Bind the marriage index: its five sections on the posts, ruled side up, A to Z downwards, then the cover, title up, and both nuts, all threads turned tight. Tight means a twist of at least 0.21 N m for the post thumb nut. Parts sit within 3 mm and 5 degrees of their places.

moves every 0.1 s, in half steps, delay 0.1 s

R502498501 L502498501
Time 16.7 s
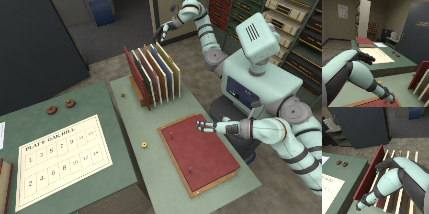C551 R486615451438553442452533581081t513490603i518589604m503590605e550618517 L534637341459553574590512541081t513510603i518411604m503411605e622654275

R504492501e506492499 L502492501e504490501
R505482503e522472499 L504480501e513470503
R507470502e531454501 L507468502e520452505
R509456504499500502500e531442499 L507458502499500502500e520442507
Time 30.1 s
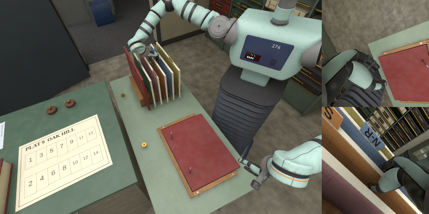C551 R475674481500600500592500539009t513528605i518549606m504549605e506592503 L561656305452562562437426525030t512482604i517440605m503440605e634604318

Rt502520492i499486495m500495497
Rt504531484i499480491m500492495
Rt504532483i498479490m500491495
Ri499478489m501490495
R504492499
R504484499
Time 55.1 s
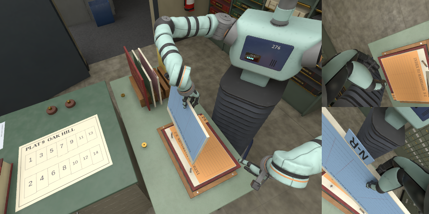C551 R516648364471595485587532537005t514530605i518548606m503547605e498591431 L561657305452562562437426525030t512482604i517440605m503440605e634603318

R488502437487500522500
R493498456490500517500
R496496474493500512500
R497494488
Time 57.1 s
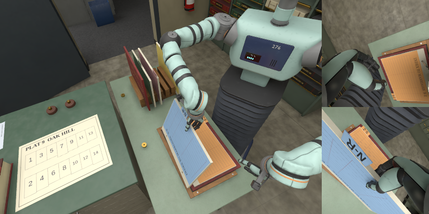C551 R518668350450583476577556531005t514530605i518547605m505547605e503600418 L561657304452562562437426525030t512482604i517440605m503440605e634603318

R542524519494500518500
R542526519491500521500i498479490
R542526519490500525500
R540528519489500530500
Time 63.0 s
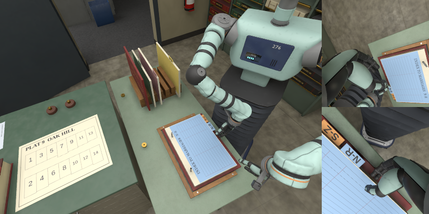C551 R561715368425558469554581522024t513522604i517558604m504559604e528628396 L561657305452562562437426525030t512482604i517440605m503440605e634604318

R510464508506500484500
R507460504505500486500
R503466503504500491500m500499501
R501476504503500495500
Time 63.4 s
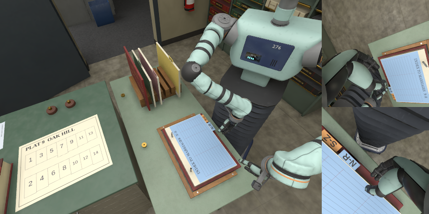C551 R564708369433568471563573526023t513522604i517557605m503557605e523625399 L561657304452562562437426525030t512482604i517440605m503440605e634604318

R503486503501500498500
hold
hold
hold
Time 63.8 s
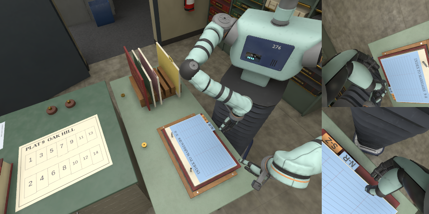C551 R565705369435570472565571527022t513522604i517557605m503557606e522623399 L561657304452562562437426525030t512482604i517440605m503440605e634604318

R489492507500500498500e491488504
R479484514501500498500e479482514
R464472521503500495500
R449462529502500493500
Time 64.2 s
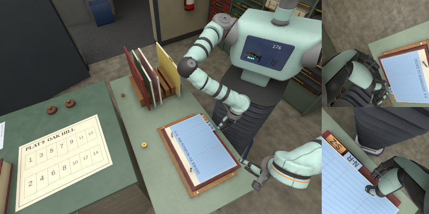C551 R562703371436572473566570528022t513522604i517557605m503557606e519621401 L561657304452562562437426525030t512482604i517440605m503440605e634604318

R435454537502500493500
R426448541504500493500
R424446542504502491500
R422446542506502490500
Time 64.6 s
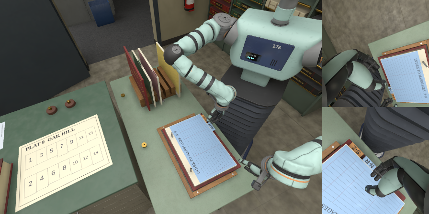C551 R547693379440576474570565529022t513522604i517557605m503557606e506612413 L561657304452562562437426525030t512482604i517440605m503440605e634603318

R421446540506500492500
R423444540504500493500
R424444542504500491500e473450591 Le494500501
R424446542506500490500
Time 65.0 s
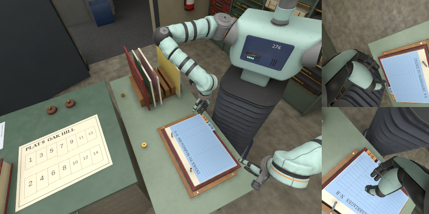C551 R529681388446581477575559531022t513522604i517557605m503557606e495602434 L561657305452562562437426525030t512482604i517440605m503440605e634603318

R423446540506500492500
R423444540504500493500
R423444540504502493500
R424446542506502492500
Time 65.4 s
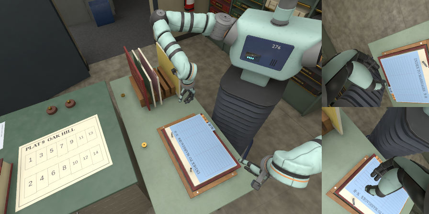C551 R512670397452585479579552533022t513522604i517557605m503557606e492593455 L561657305452562562437426525030t512482604i517440605m503440605e634603318

R423444540506500490500
R423444540506500490500
R423444540504500493500
R424446542504500493500
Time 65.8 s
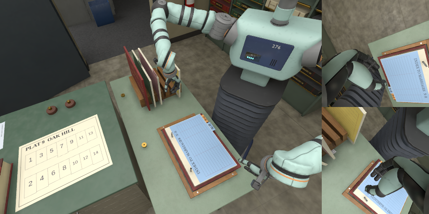C551 R495658406459590482583545535022t512522604i517557605m503557606e494588470 L561657305452562562437426525030t512482604i517440605m503440605e634603318

R427450545506500492500
R432456552506500492500
R439464562506500492500
R448476573506502492500
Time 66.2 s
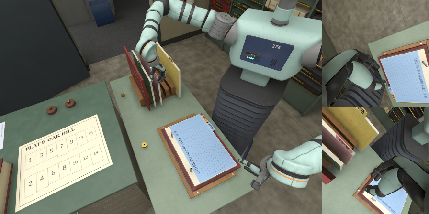C551 R479648416466593484585538536022t512522604i517557605m503557606e496586479 L561657305452562562437426525030t512482604i517440605m503440605e634603318

R454484581506502492500
R460490588506500490500
R461494592506500490500
R461496592506500490500
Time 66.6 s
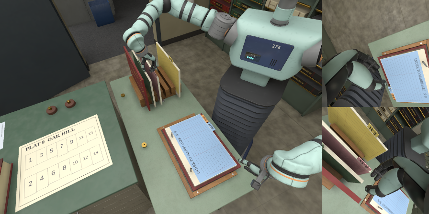C551 R469646435473596488588530537022t512522604i517557605m503557606e499586488 L561656305452562562437426525030t512482604i517440605m503440605e634603318

R461496592506500492500
R463496592506500492500
R465496591506500492500
R465494585504500493500
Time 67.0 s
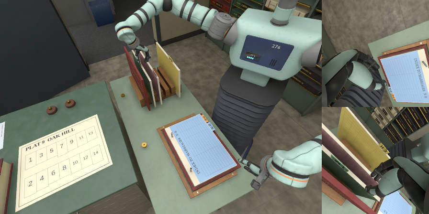C551 R460646455481598490590522538022t512522604i517557605m503557606e502588495 L561656305452562562437426525030t512482604i517440605m503440605e634603318

R472494571505500495500
R479496557
R487496538
R493496522
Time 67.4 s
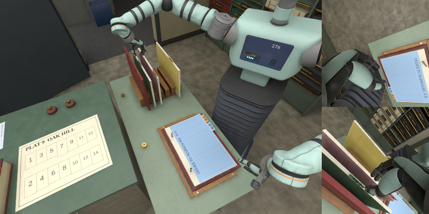C551 R454646470484598492591518539022t512522604i517557605m503557606e503589497 L561656305452562562437426525030t512482604i517440605m503440605e634603318

R499496511
hold
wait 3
R504496499
R505496497
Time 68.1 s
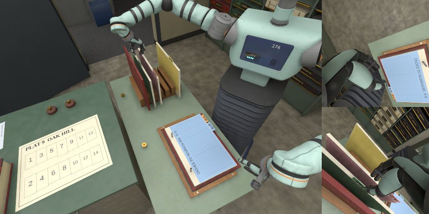C551 R453646472484598493590518539022t512522604i517557605m503557606e503589497 L561657305452562562437426525030t512482604i517440605m503440605e634603318

hold
hold
hold
R504504501501500498500
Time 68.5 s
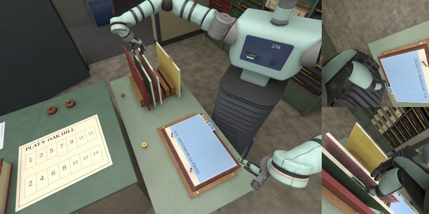C551 R453646472484598493590518539022t512522604i517557605m503557606e503589497 L561657305452562562437426525030t512482604i517440605m503440605e634603318

R502516501502500493500
R502532500504500491500e482500469
R502546500505500488500
R502556500507500486500
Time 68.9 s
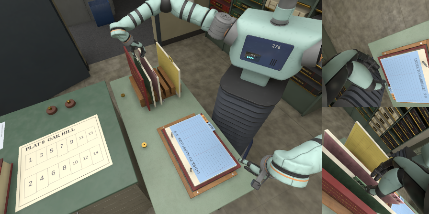C551 R453652471490599495591511539022t512522604i517557605m503557606e501589493 L561656305452562562437426525030t512482604i517440605m503440605e634603318

R502564501507500486500
R502562501504500491500
R504556501501500496500
R506544500500500498500
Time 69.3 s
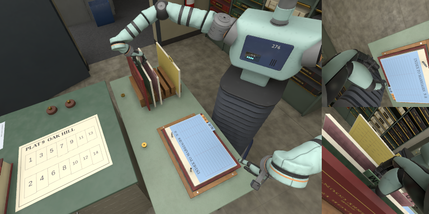C551 R453666472499600500592501539022t512522604i517557605m503557606e496594485 L560657305452562562437426525030t512482604i517440605m503440605e634603318

R506534500500500500500
R504522501
R504510501
R504502501
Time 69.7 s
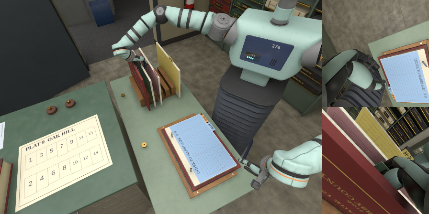C551 R454674472500600500592500539022t512522604i517557605m503556606e494598482 L561656305452562562437426525030t512482604i517440605m503440605e634603318

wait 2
Rt500502500i500497500m500497500
Rt500504500i500495500m500495500
Ri500494500m500494500
Rt500504500i500494500m500494500
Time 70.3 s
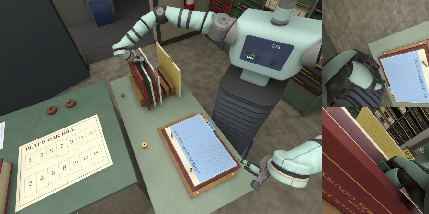C551 R454674472500600500592500539018t513524604i517555606m503554606e494598482 L561657305452562562437426525030t512482604i517440605m503440605e634603318

Rt500504500i500494500m500494500
Ri500494500m500494500
Rt500499500i500494499m500499499
Rt501505498m500497498
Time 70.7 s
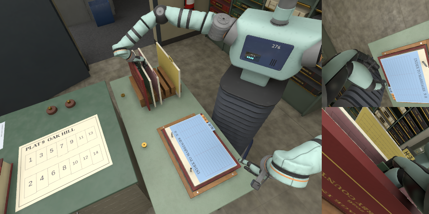C551 R454674472500600500592500539009t513527605i518548606m503548606e494598482 L561657305452562562437426525030t512482604i517440605m503440605e634603318

Rt502519493i499489495m501494496
Rt504531486i499483491m501490495
Rt504533484i499480490m501489495
R504490501t504531484i499480489
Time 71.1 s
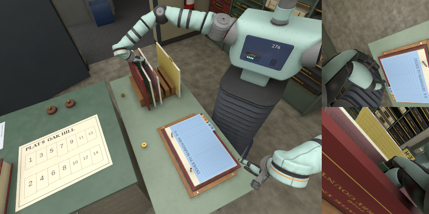C551 R454675472500600500592500539006t513528604i517546605m504547605e494598482 L561657305452562562437426525030t512482604i517440605m503440605e634603318

R504482499
R504468499m500488494
R506452499
R507434496
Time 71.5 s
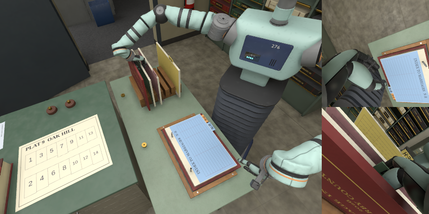C551 R453672472500600500592500539005t513529604i518546605m505547606e495597483 L560657305452562562437426525030t512482604i517440605m503440605e634603318

R510418491
R514416482
R517424469
R523438451
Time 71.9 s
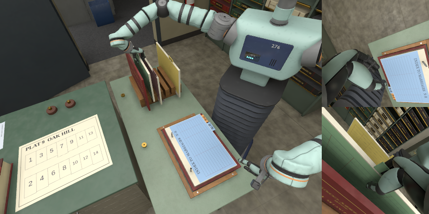C551 R455657470499600499592501539005t514529604i518546605m507546605e497591487 L561656305452562562437426525030t512482604i517440605m503440605e634603318

R530452437
R533468432
R533480434
R526486448
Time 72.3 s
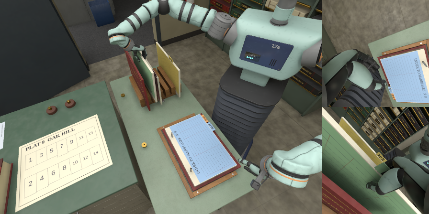C551 R460647457499600500592501539005t514529604i518546605m507547606e498587485 L560657305452562562437426525030t512482604i517440605m503440605e634603318

R519490467t504530484i498481490m497487493
R511492487
hold
R504492501
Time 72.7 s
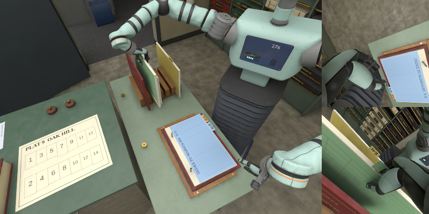C551 R463646449500600500592500539005t514529604i517546605m507547606e497587483 L560657305452562562437426525030t512482604i517440605m503440605e634603318

hold
hold
hold
R506492499
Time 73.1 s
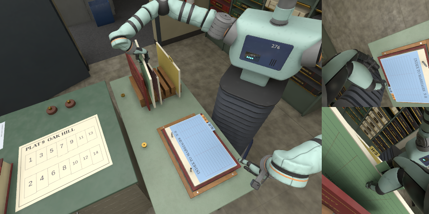C551 R463646449500600500592500539005t515529604i517547605m506546605e497587483 L560656305452562562437426525030t512482604i517440605m503440605e634603318

hold
R506492500
hold
hold
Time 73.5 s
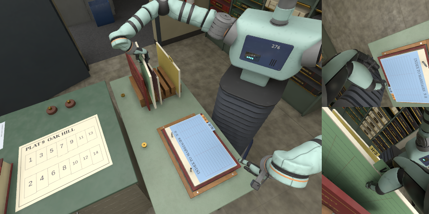C551 R464646449500600500592500539005t515529604i517547605m506546605e497587483 L560657305452562562437426525030t512482604i517440605m503440605e634603318

R509492487
R516492473
R526492454
R533492434
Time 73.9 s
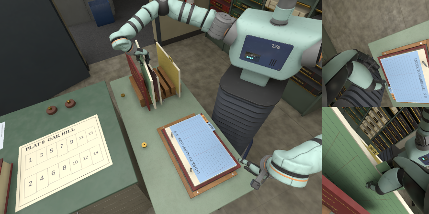C551 R465646446500600500592500539005t515529604i517547605m506546605e497587482 L560656305452562562437426525030t512482604i517440605m503440605e634603318

R539490418e488496451
R543490407e488496441
R544492403
R546492402t501530484i499480489
